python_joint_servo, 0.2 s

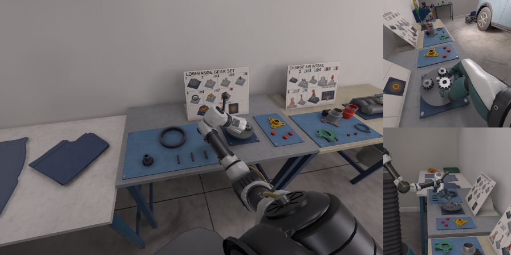R joints 21 26 78 -30 -100 142, 438 -581 93, 41 -53 -74, -79 -61 0, 20, tips 15 22 124, 15 68 125, 7 45 63, -10 43 56, -22 42 51. Torso joints 401. Base. Head -33 43. Camera 66 -50 640, 61 -39 -69, -54 -84 0
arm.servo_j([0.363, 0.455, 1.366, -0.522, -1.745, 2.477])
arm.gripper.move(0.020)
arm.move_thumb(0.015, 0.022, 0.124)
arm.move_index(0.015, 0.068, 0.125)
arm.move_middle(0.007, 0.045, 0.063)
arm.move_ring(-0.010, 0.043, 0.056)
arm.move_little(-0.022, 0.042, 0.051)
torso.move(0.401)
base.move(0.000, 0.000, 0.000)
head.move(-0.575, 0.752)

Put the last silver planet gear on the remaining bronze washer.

arm.servo_j([0.373, 0.458, 1.355, -0.504, -1.753, 2.449])
arm.gripper.move(0.005)
arm.move_thumb(0.018, 0.045, 0.118)
arm.move_index(0.019, 0.046, 0.118)
arm.move_middle(0.007, 0.044, 0.063)
